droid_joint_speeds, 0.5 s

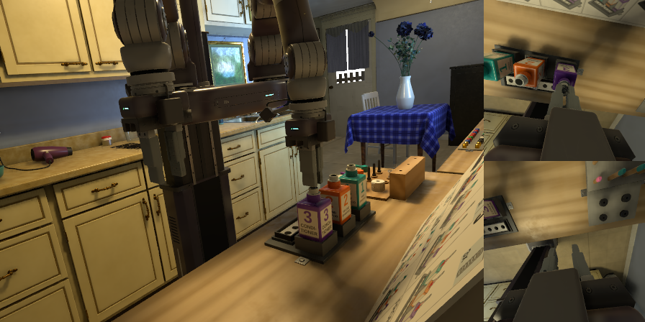R joints 39 21 19 124 0 15 -40, 285 -374 228, -1 1 -100, 1 -100 -1, 30. L joints -43 45 28 75 0 32 43, 392 -120 155, 0 -1 -100, 1 -100 1, 11. Torso joints 877. Base. Camera 715 -634 347, -69 69 -23, 72 68 -11

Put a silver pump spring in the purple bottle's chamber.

[0.00, 0.00, 0.00, 0.00, 0.00, 0.00, 0.00, 0.68, 0.00, 0.02, 0.01, -0.01, 0.00, -0.02, 0.00, 0.91, 0.000, 0.000, 0.000, 0.000]
